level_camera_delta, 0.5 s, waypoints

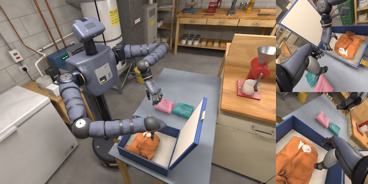R 43 748 500, -4 100 -6, 47 7 88, 77, tips 15 0 125, 21 91 125, 4 93 125, -13 92 121, -27 92 108. L 34 622 648, 0 100 -1, -51 0 86, 40, tips 15 -19 124, 21 -74 126, 4 -74 125, -12 -74 122, -27 -77 109. Base. Camera 854, -6 64 77, 100 9 0

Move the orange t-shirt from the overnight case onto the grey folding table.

R504522504499503500483t500510500i500492500m500491500r500490500l500494501 L500500500500500500499t500501500i500500500m500499500r500500500l500499500 B500500500
